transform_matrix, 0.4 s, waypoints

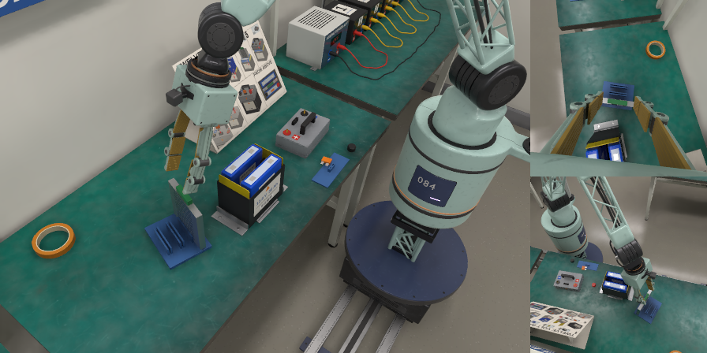R 724 -460 227, 34 -11 -94, -32 -95 -1, 78. Base. Camera 1181 75 932, -58 -38 -72, -58 81 3
matrix: 0.887 -0.318 0.335 0.724 -0.300 -0.948 -0.107 -0.460 0.352 -0.006 -0.936 0.227; gripper: 0.078
base: 0.000 0.000 0.000

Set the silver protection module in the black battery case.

matrix: 0.882 -0.324 0.341 0.724 -0.301 -0.946 -0.120 -0.459 0.362 0.003 -0.932 0.178
